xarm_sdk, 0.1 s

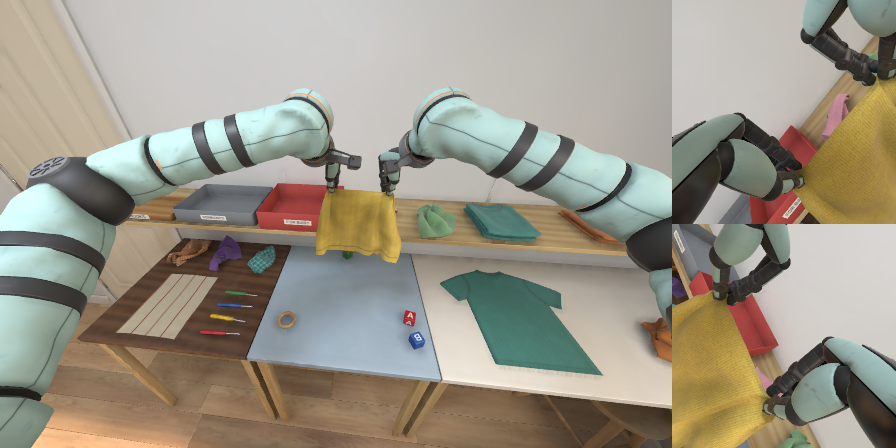R 548 -58 607, 21 0 -98, 89 41 19, 0, tips 13 29 105, 18 42 105, 2 39 105. L 548 63 608, 21 0 -98, -97 13 -21, 0, tips 13 -31 104, 18 -42 105, 4 -40 105. Base. Head 6 34. Camera 83 9 825, 82 8 -57, 10 -100 0
right.set_servo_cartesian([547.8, -57.8, 607.1, 169.3, 5.1, 113.9])
right.set_gripper_position(0)
right.move_thumb(12.6, 28.9, 105.0)
right.move_index(17.6, 41.6, 105.3)
right.move_middle(1.9, 39.2, 105.4)
left.set_servo_cartesian([547.5, 63.3, 608.0, -167.8, 1.4, -97.5])
left.set_gripper_position(0)
left.move_thumb(13.2, -30.8, 104.5)
left.move_index(18.1, -42.2, 105.5)
left.move_middle(3.8, -39.8, 104.9)
base.move(0.0, 0.0, 0.0)
head.move(5.7, 34.3)

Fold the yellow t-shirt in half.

right.set_servo_cartesian([548.5, -58.0, 585.7, 169.3, 5.0, 113.9])
right.move_thumb(15.2, 53.5, 94.6)
right.move_index(15.9, 26.4, 97.9)
right.move_middle(4.6, 31.3, 100.8)
left.set_servo_cartesian([548.1, 64.1, 587.1, -167.9, 1.4, -97.5])
left.move_thumb(15.7, -53.5, 94.3)
left.move_index(16.5, -26.9, 98.5)
left.move_middle(4.1, -33.3, 101.1)
